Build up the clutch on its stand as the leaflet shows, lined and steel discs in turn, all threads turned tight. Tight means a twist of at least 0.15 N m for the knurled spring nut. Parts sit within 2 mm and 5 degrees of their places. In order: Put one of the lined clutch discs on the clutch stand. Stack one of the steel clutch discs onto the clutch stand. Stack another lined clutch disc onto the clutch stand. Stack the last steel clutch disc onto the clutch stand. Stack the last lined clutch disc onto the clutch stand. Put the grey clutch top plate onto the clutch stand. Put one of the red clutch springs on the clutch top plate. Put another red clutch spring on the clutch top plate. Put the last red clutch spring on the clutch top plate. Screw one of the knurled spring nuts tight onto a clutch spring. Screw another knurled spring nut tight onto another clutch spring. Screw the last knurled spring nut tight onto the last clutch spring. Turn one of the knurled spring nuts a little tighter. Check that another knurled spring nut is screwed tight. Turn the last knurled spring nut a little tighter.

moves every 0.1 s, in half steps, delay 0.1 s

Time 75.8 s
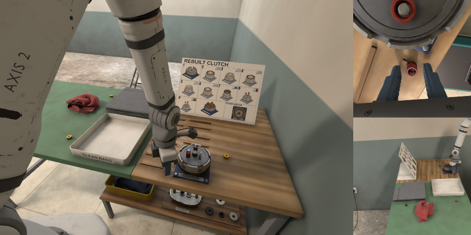C535 R490624346500600500528500404032e472479319

hold
R500500500500500500468
hold
R500502500
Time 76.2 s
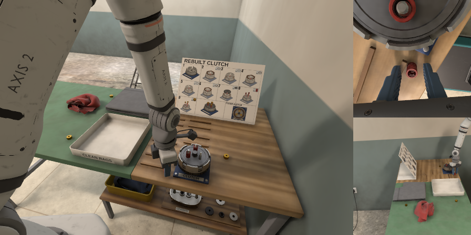C535 R490625345500600500528500404032e472480320

hold
hold
hold
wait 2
R500482500500504500500
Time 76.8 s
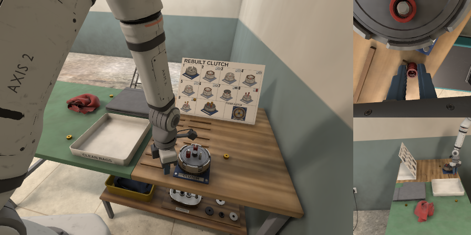C535 R490625346500600500528500404016e472480320

R502460499500510500500
R504440500500522500500
R509430500500532500500
R517424502500536500500
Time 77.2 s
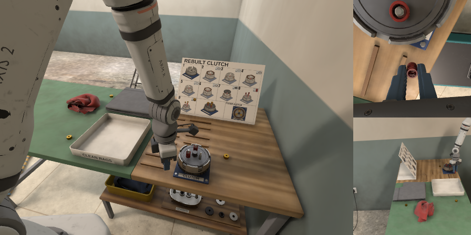C535 R491617345500600500520500402016e468475314

R524426502500536500500
R537438505500536500500
R550452504500534500500
R563472506500534500500
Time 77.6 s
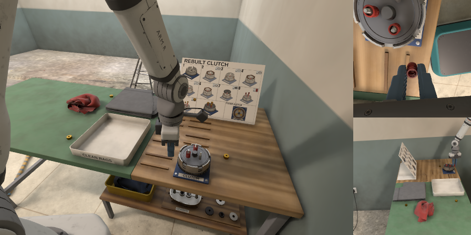C535 R496601346500600500493500400016e463468303

R573490507500534500500
R577502507500536500500
R575508507500534500500
R558512506500524500500
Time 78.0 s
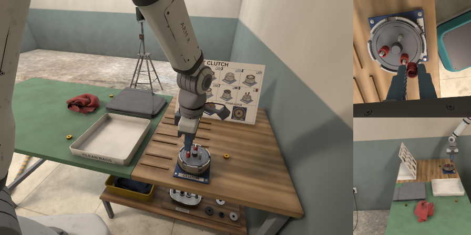C535 R511597347500600500468500405016e469470303

R539514504500514500500
R519510501
hold
hold
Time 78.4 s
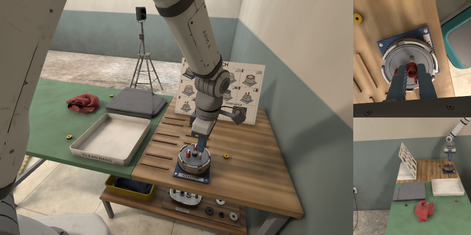C535 R520599348500600500456500410016e475473305

hold
R498516501
R497530502
R497538504
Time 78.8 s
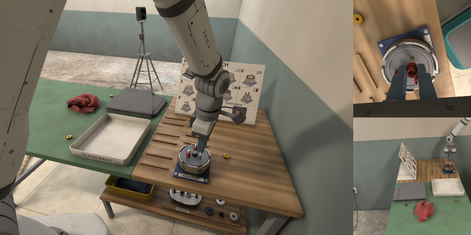C535 R520600348500600500456500410016e475473305

R501536502
R500534500
R500530500
hold
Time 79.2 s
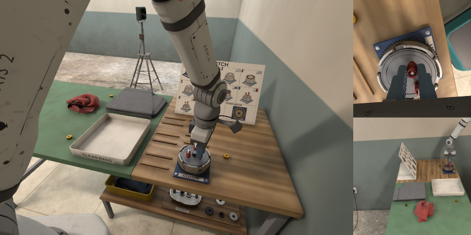C535 R520608349500600500456500410016e478477309

R500506500
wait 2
R500504500500500500510
R500504500500500500508
hold
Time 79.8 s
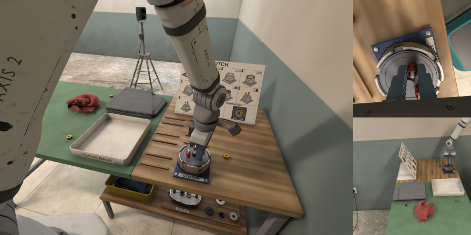C535 R520609349500600500456500410016e479478310

hold
hold
hold
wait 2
R500482500
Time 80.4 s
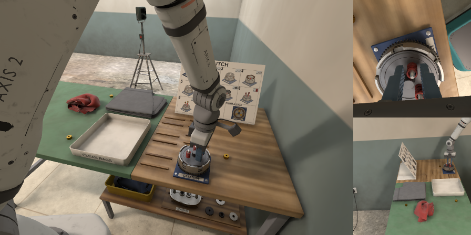C535 R520610349500600500456500410024e479478310

R503462501500496500500
R510452506500472500500
R523456512500444500500
R545470523499422498500
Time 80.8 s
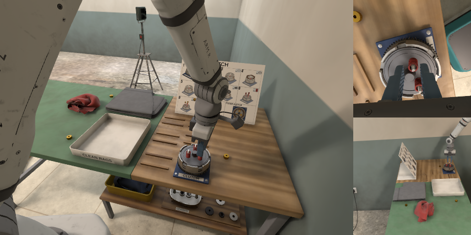C535 R521603349500600500464500407024e476475307

R561484532499410498500
R569496537498406501500
R569502537500406500500
R568514535500406500500
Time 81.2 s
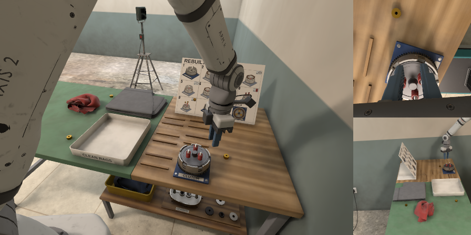C535 R532598355500600500526500403024e481478309

R562528534499406498500
R552548528499404498500
R539562522500404500500
R526572513502406499500
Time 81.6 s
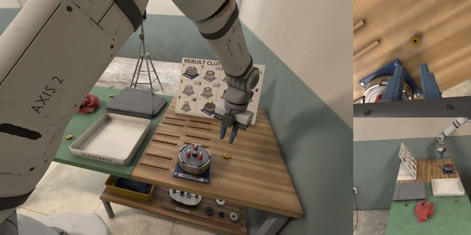C535 R545603362500600499582500443024e490488315

R517574509502412499500
R506562503499436498500
R503544501499462498500
R500524500502484499500
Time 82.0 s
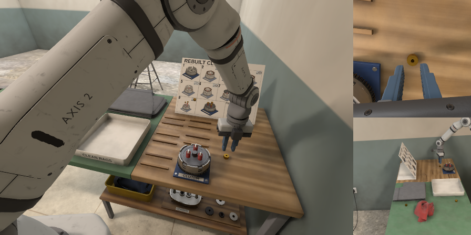C535 R549618365500600500600500500024e497498320

hold
R499502498500500500500
hold
R500504500500500500513
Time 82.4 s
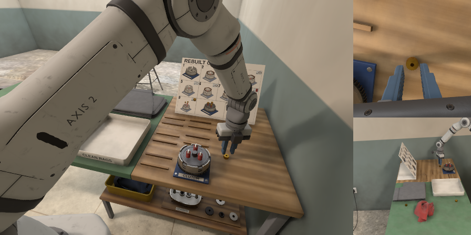C535 R549620364500600500600500507024e497499321

R500520500
R500536500
R500540500
R502532499
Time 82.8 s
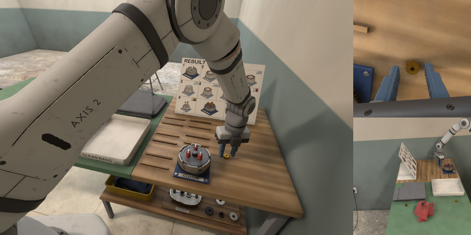C535 R549625365500600500600500507037e499501321

R500518500
R500508500
R500506500
hold
R500506500500500500464
hold
